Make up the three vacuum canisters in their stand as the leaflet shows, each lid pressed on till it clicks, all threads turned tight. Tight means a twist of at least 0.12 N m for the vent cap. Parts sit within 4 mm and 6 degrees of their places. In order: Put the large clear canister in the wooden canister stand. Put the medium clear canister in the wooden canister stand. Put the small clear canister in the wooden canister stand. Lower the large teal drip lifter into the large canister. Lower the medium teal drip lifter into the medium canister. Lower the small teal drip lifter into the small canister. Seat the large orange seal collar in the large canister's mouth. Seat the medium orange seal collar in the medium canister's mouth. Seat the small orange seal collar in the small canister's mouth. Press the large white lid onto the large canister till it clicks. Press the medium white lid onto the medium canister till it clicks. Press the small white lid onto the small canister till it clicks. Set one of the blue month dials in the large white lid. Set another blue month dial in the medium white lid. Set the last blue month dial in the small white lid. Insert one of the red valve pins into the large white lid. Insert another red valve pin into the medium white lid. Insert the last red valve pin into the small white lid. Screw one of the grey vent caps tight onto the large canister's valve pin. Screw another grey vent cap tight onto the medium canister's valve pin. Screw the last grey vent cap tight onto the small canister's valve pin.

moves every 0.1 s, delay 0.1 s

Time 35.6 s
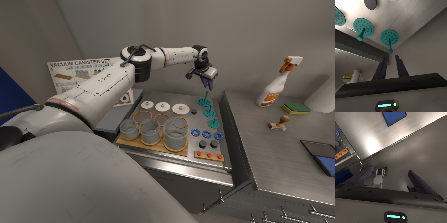C542 R607560240500600500569500427128e597487166 L562589404546582533441501581030e473529334 E540542

L499509501
L499517501
L499521500
L499519500
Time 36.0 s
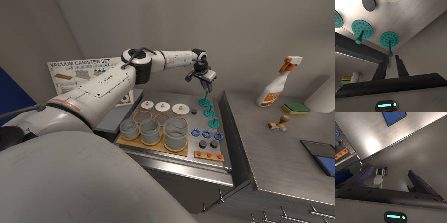C542 R607560240500600500569500427128e597487166 L562593404546582533441500581030e473531334 E540542

L500513500
L500506500501500500478
hold
hold
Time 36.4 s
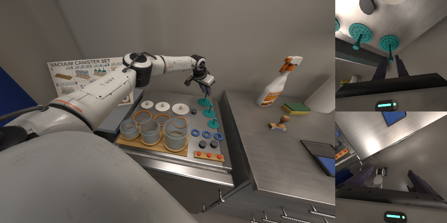C542 R607560240500600500569500427128e597487166 L562598404546582534441500581030e473533334 E540542

hold
hold
hold
L500498500
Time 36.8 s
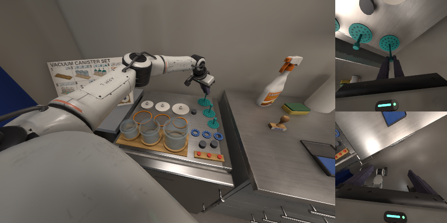C542 R607560240500600500569500427128e597487166 L562598404546582534441500581014e473533334 E540542

L500489499499502500500
L499477497499505500500
L495466490500512500500
L491460482500518500500
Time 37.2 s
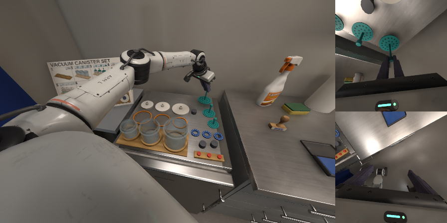C542 R607560240500600500569500427128e597487166 L561591403548582531446500584014e472531334 E540542

L484462474500520500500e467482506
L480467467500521500500e462483505
L477472463499522500500e462488503
L476476460499522500500e463493501
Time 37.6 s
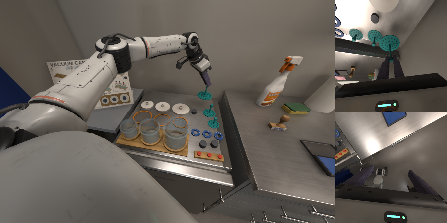C542 R607560240500600500569500427128e597487166 L554575391555582516474499597014e458523337 E540542

L474480459499522500500e465496500
L473483458499522500500
L472485457499521500500
L471487456499521501500
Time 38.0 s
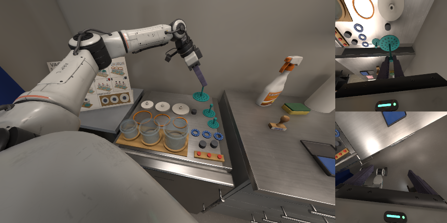C542 R607560240500600500569500427128e597487166 L543566373558582497507499600014e442521337 E540542

L471489456499522501500
L471491456499522500500
L470493456499522500500
L469494456499522501500e480499494
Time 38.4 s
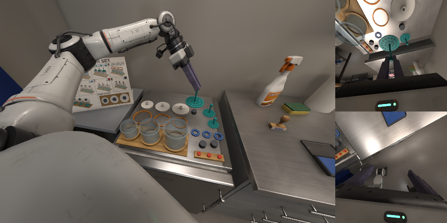C542 R607560240500600500569500427128e597487166 L530562354554582479538499593014e429522335 E540542

L469496456499521501500
R500500500 L468498456499521501500
L468502457499521501500
L470506459499521501500
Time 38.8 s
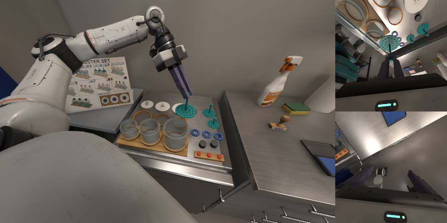C542 R607560240500600500569500427128e597487166 L516560335544582463565499576014e420523332 E540542

L477510468499518500500
L484513479499513500500
L492509489
L498503496499502501500
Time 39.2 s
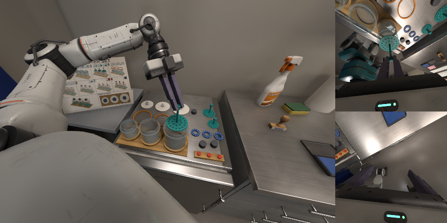C542 R607560240500600500569500427128e597487166 L507564323534582454581499559014e414526331 E540542

hold
hold
L500502500
L500505500
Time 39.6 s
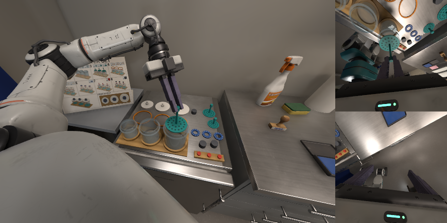C542 R607560240500600500569500427128e597487166 L507565322533582453581501559014e415527331 E540542

L500507499
L500507499
L500508500
L500508501
